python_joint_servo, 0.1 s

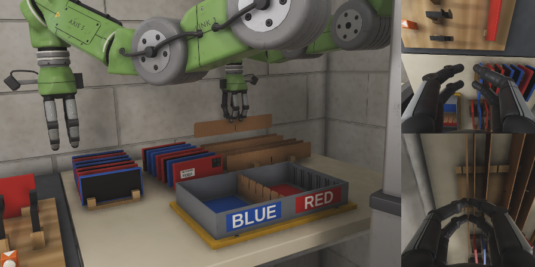R joints 8 18 55 27 138 123 -39, 613 -274 129, 1 0 -100, -98 20 -1, 0, tips 18 -6 145, 18 6 145, -18 6 146, -18 -7 146. L joints 19 -17 81 51 63 -151 -148, 471 331 175, 0 0 -100, 98 -21 0, 16, tips 18 16 147, 18 -16 146, -18 -16 146, -18 16 146. Torso joints 804. Base. Camera -255 531 317, 78 -59 -20, -61 -79 -4
right.servo_j([0.144, 0.318, 0.959, 0.467, 2.402, 2.142, -0.684])
right.gripper.move(0.000)
right.move_thumb(0.018, -0.006, 0.145)
right.move_index(0.018, 0.006, 0.145)
right.move_middle(-0.018, 0.006, 0.146)
right.move_ring(-0.018, -0.007, 0.146)
left.servo_j([0.334, -0.301, 1.410, 0.882, 1.100, -2.641, -2.590])
left.gripper.move(0.016)
left.move_thumb(0.018, 0.016, 0.147)
left.move_index(0.018, -0.016, 0.146)
left.move_middle(-0.018, -0.016, 0.146)
left.move_ring(-0.018, 0.016, 0.146)
torso.move(0.804)
base.move(0.000, 0.000, 0.000)

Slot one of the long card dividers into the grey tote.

right.servo_j([0.085, 0.085, 1.174, 0.554, 2.322, 2.270, -0.705])
right.move_thumb(0.018, 0.013, 0.134)
right.move_index(0.018, -0.021, 0.128)
right.move_middle(-0.018, -0.023, 0.127)
right.move_ring(-0.018, 0.022, 0.128)
left.servo_j([0.334, -0.302, 1.410, 0.883, 1.099, -2.641, -2.590])
left.move_thumb(0.018, 0.015, 0.146)
left.move_index(0.018, -0.015, 0.147)
left.move_middle(-0.018, -0.015, 0.147)
left.move_ring(-0.018, 0.015, 0.147)
